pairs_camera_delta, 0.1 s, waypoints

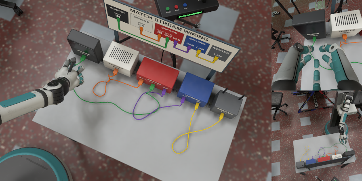R -276 -89 1304, 12 -40 91, 18 91 37, 36, tips 0 -27 146, 24 -8 146, 15 20 146, -15 20 146, -24 -8 146. Base. Camera 1403, 0 -30 -95

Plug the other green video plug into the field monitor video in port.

position x=-2 y=+1 z=+0 rotation rx=-0.6 ry=-0.4 rz=-0.3 grip=+13 thumb thumb_x=+0 thumb_y=-7 thumb_z=+0 index index_x=+7 index_y=-2 index_z=+0 middle middle_x=+4 middle_y=+7 middle_z=+0 ring ring_x=-4 ring_y=+7 ring_z=+0 little little_x=-7 little_y=-3 little_z=+0 | base forward=+0 left=+0 turn_left=+0.0
